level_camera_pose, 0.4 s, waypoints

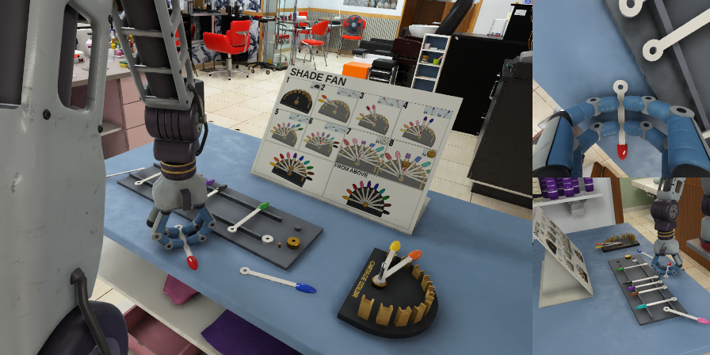R -134 440 535, 0 100 0, 90 0 43, 4, tips 18 -10 130, 18 10 130, -18 10 130, -18 -10 130. Base. Camera 437, 3 48 88, 100 -6 0
R467610384500600500590500543004t500500500i500500500m500500500r500500500 B500500500

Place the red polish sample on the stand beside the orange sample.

R467607384500600500590500543000t500506496i500490494m500489493r500511493
